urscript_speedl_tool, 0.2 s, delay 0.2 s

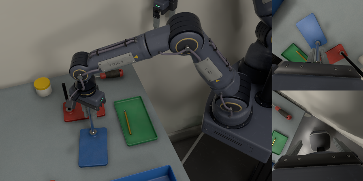R 109 765 1124, 0 100 0, 57 0 82, 110. L -165 859 713, 0 100 0, -87 0 49, 19. Camera 975, -1 72 69, 100 1 0

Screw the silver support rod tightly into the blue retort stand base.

speedl(in_tool([0.000, 0.000, 0.000, 0.00, 0.00, 0.00]), a=5) # right
rq_move(0) # right
speedl(in_tool([-0.001, -0.002, 0.001, -0.03, 0.00, -2.02]), a=5) # left
rq_move(212) # left
